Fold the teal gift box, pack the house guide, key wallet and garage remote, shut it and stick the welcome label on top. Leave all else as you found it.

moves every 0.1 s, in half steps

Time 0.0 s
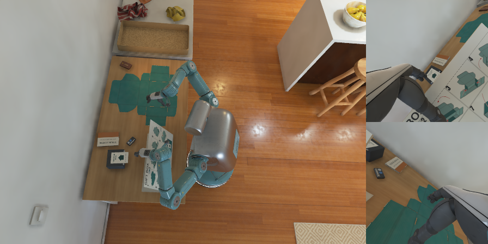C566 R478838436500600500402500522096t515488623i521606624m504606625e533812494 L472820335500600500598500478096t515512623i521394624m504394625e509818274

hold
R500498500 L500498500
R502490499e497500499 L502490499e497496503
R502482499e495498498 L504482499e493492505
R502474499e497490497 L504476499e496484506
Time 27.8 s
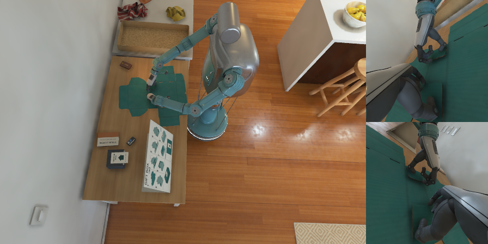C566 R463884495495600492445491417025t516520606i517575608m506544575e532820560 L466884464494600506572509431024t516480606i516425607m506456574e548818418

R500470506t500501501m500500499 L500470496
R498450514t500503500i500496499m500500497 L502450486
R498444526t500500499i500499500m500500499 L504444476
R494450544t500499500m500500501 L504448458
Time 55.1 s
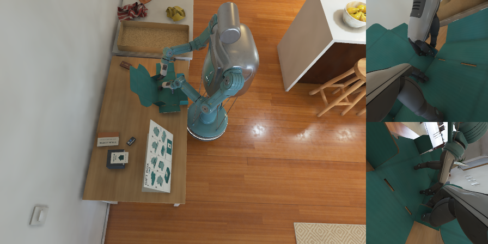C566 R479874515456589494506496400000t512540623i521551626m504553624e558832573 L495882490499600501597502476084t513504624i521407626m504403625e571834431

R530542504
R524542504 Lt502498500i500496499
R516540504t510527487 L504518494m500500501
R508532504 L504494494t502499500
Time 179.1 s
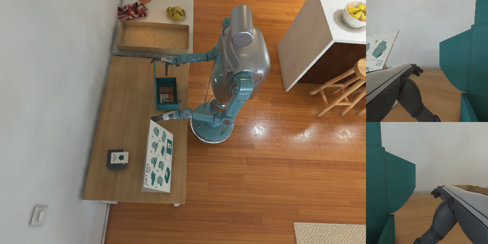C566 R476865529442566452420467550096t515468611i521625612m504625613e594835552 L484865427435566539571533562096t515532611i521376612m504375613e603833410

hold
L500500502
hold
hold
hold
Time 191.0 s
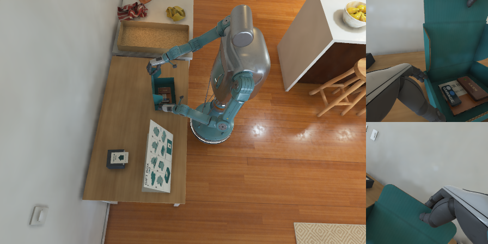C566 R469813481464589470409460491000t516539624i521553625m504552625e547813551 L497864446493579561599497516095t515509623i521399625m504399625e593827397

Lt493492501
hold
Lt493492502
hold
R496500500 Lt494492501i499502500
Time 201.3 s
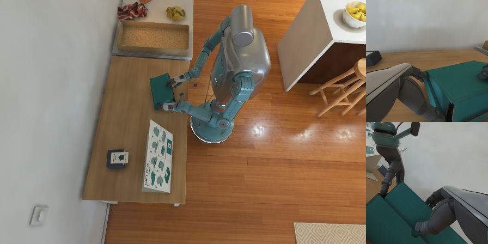C566 R503856482443579477427439471046t515518624i521580626m504578626e576829568 L496864448486579559596497527093t515507624i521399625m504399625e595830403

R504504500521498447500 Li500502501
R506512500521498451500t500497500i500502500m500502500
R504514500519500455500t500499501i500501500m500500499 Lt496494501
R502516500518500459500t500496501i500503500m500502500
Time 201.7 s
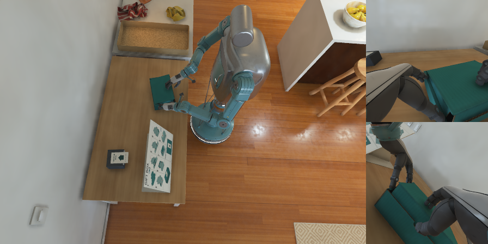C566 R505858482475596490411473463050t514516624i521582626m504582625e565825565 L496864448486579559596497527092t514507625i521400626m504399625e595830403

R502518500514500463500i500502500 Li499501500
R500518500510500471500t500498500i500501500 Lt496494500
R500522500507500482500i500499500
R500522500 Lt497494500
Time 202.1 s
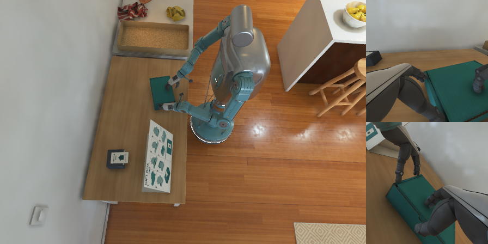C566 R506862483495600498408495462055t514514625i521583626m504584626e560823560 L496864448486579559596497527093t514507624i521400626m504399625e595830403

R500520500m501498500
R500514500500500498500i500499500
R500512500 Lt497493501
Rm501498500
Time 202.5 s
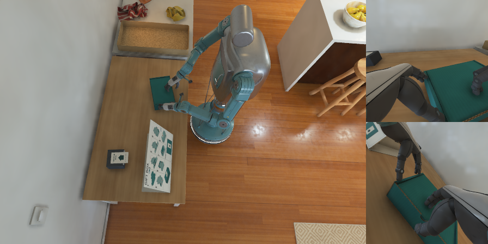C566 R506863483496600498408495462053t514514624i521582625m504583625e560823560 L496864448486579559596497526093t514507624i521399626m504399625e595830403

L500514504t497493502
hold
R502502502 L500508502
R502486502t501500500i501499500 L502496500t498493501
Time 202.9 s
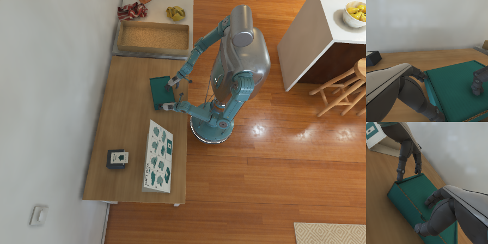C566 R507863483497600499408496462053t514514624i521582625m505582625e560823560 L496863448487580559596496526092t514506625i521399626m504399625e595830403

R496462506t501506500i501493500m500494500 L503472488t498494501
R489440515500500502500t501510500i500488500m499489500 L506442474
R473440546498498506500t500502500i500499500m499500500e482476543 L502412468t502503500i500499500
R453450583494498508500t500508499i500495499m500498500e491466579 L492390472t502506499
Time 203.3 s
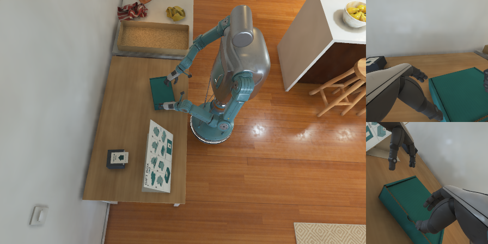C566 R502852490494600498408493461041t515520625i521575626m504576625e557820564 L497849443486580559596497527089t513503625i521399626m504399625e595828398

R434458610493496512500t500503500i500496500m500496500e502460600 L481374483t502505499
R429462620493496514500t500503500m500495500e510456604 L474368494
R429464624493496512500m500495500e514450599 L472366498
R429464624493496512500t500506499i500496499m500499500e519444591 L472366498
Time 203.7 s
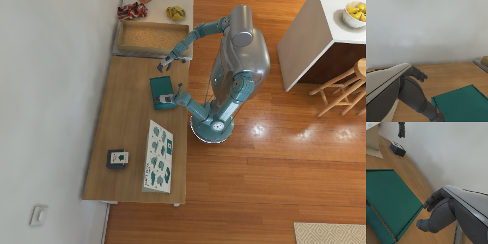C566 R487843515485598492410483459031t515524624i521570625m504571625e559811585 L491821441486580559596497527092t514507624i521399626m504399625e581822394

R431466626493496514500t501513497i500492498m500497499e523442583 L476384499
R435468628491496515500t500499500i500501500m500499500 L482410499
R437468630491496515500i500503501 L488446499
R437468630493496514500 L494478500
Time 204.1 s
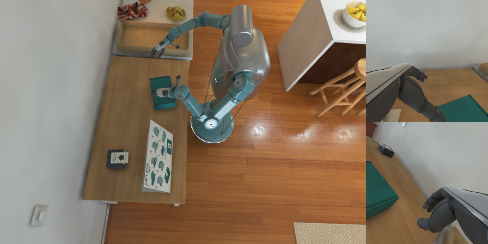C566 R473836542475596485414471458028t515526624i521569625m504569625e563798602 L488804441486580559596497527093t515507624i521399626m504399625e568814394

R447474615493498514500
R457480591495498510500
R473488556496498506500
R489494523
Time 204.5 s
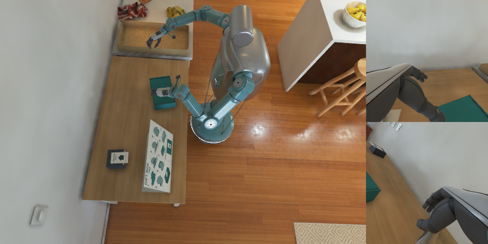C566 R464832559468593481417463457030t515524624i521569625m504569625e565790607 L488804441486580559596497527093t515507624i521399626m504399625e568813394

hold
hold
hold
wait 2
R502500498
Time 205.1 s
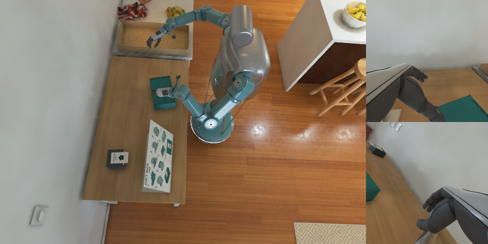C566 R465832559468593482417463457030t515524624i521569625m504569625e565789607 L488804441486580559596497527093t515507624i521399626m504399625e568814394

hold
R502502500
hold
R500500500
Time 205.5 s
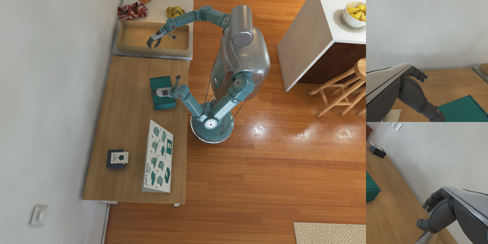C566 R465832559468593482417463457030t515524624i521569625m504569625e565789608 L488804441486580559596497527093t515507624i521399626m504399625e568814394

hold
B503504504
B509511512
B514519519
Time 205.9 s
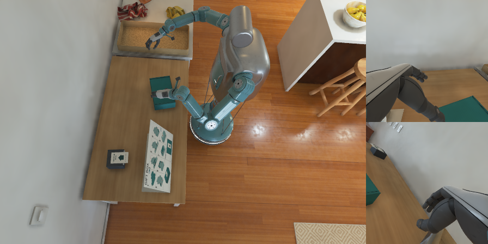C566 R461832552469593481418463456030t515524624i521569625m504569625e562789605 L487804435484580558596498529093t515507624i521399626m504399625e568814391

B519526526
B523533533
B527539539
B531544544
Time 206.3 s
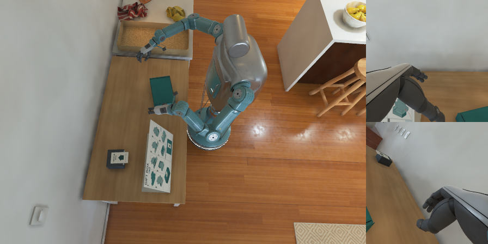C566 R446832519471593477423463447030t515524624i521569625m504569625e542789584 L484804405478580556592497539093t515507624i521399626m504399625e569814372

B534548548
B536552551
B537554554
B537556556
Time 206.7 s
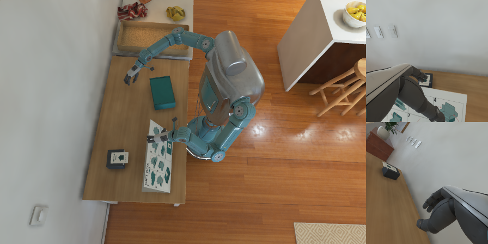C566 R430832465475593473433464435030t515524624i521569625m504569625e515789546 L486804359469580552584497554093t515507624i521399626m504399625e575814342

B537556556
B537555555
B537553553
B535551550
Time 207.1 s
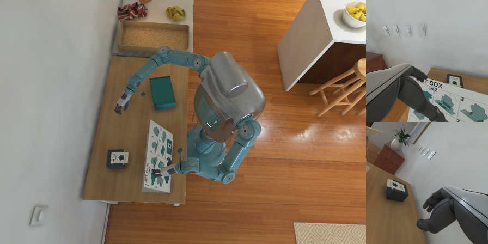C566 R423832408480593470445464425030t515524624i521569625m504569625e493789502 L496804313461580546574497567093t515507624i521399626m504399625e587814310

B532547546
B529542542
B525536537
B521530530
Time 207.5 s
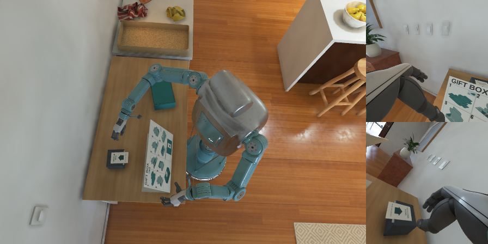C566 R424832365484593467455464419030t515524624i521569625m504569625e481789465 L508804280456580541565497576093t515507624i521399626m504399625e599814288

B517523523
B512516516
B507508509
hold
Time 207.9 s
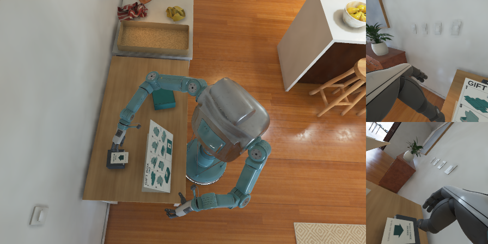C566 R425832351485593467458464417030t515524624i521569625m504569625e477789449 L513804269454580539562497578093t515507624i521399626m504399625e605814279

hold
hold
hold
hold
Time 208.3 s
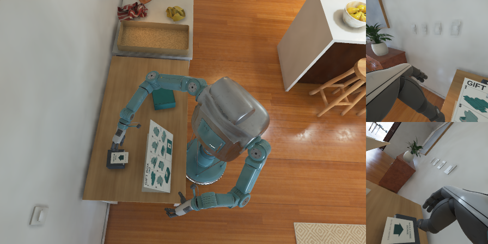C566 R425832351485593467458464417030t515524624i521569625m504569625e477789450 L513804270454580539562497578093t515507624i521399626m504399625e605814279

hold
hold
R503508509493498503500
R507516519488496507500
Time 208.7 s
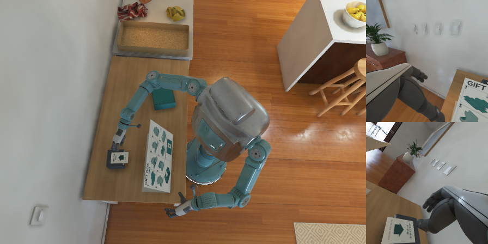C566 R426833352484592464460460418030t515524624i521569625m504569625e478789451 L513804270454580539562497578093t515507624i521399626m504399625e605814279

R509522527484496506500
R512524529481496507500
R511528531482496510500e531528529
R511528531481496511500
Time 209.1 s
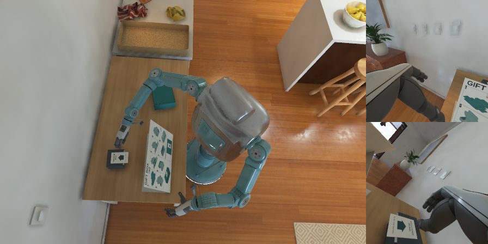C566 R428838358480585452465448422030t515524624i521569625m504569625e482791457 L513804270454580539562497578093t515507624i521399626m504399625e605814279

R512532534479496510500
R511532535476496511500
R510544533474496514500
R509556527470496517500
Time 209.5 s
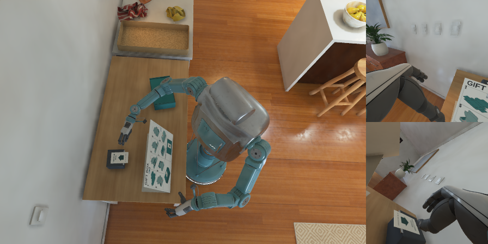C566 R430846365475573436472431433030t515524624i521569625m504569625e500813456 L513804270454580539562497578093t515507624i521399626m504399625e605814279

R508570510469498515500
R508576491470500514500
R508570477476500511500
R506558473483500508500
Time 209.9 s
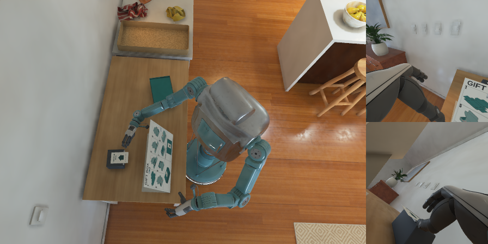C566 R432860362470556423479417448030t515524624i521569625m504569625e510827437 L513804270454580539562497578093t515507624i521399626m504399625e605814279

R504538476491500503500
R502522482
R501510491502500501500
hold
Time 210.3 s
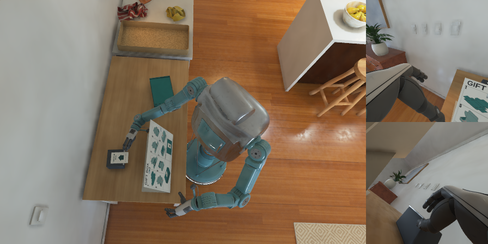C566 R432864359469553421481415451030t515524624i521569625m504569625e508827429 L513804270454580539562497578093t515507624i521399626m504399625e605814279

hold
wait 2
R499500502
R498500503
hold
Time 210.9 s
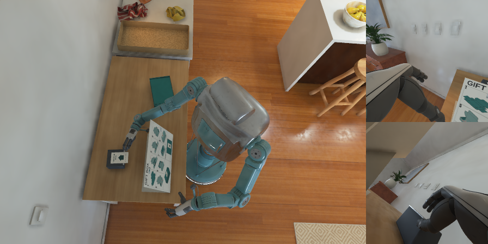C566 R432864360469553421481415451030t515524624i521569625m504569625e508827429 L513804270454580539562497578093t515507624i521399626m504399625e605814279

hold
hold
R499502476
R499504454
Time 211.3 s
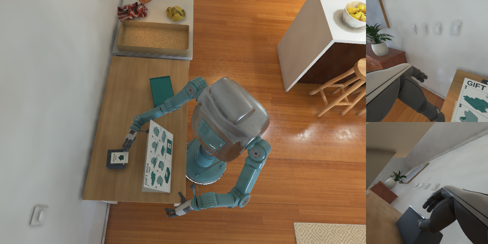C566 R432865356469553421481415451030t515524624i521569625m504569625e507827428 L513804270454580539562497578093t515507624i521399626m504399625e605814279

R501504446
R501504453
R503502473
R501500491
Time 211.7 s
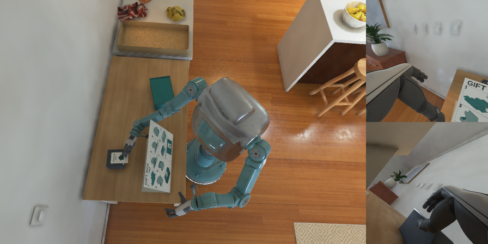C566 R432865349469553421481415451030t515524624i521569625m504569625e506827421 L513804270454580539562497578093t515507624i521399626m504399625e605814279

hold
Rt500503500i500497500m500498500
Rt500505500i500495500m500495500
Ri500495500
Rt500504500i500495500m500495500
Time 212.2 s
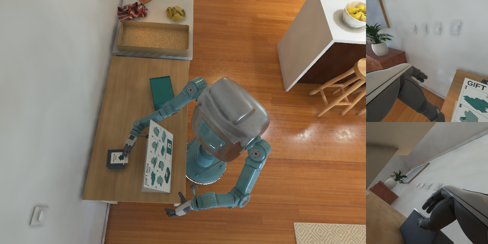C566 R432865349469553421481415451022t515528624i521565626m504565625e506827421 L513804270454580539562497578093t515507624i521399626m504399625e605814279

Rt500503500i500495500m500495500
Rt500503500i500494500m500495500
Rt500503500i500494500m500495500
Rt500504500i500494500m500495500
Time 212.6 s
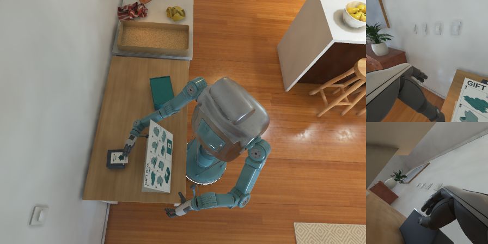C566 R432865349469553421481415451012t516532624i521558626m504559625e506827421 L513804270454580539562497578093t515507624i521399626m504399625e605814279

Rt500504500i500494500m500495500
Rt500504500i500494500m500495500
Rt499504500m500495500
Rt499504500m500496500
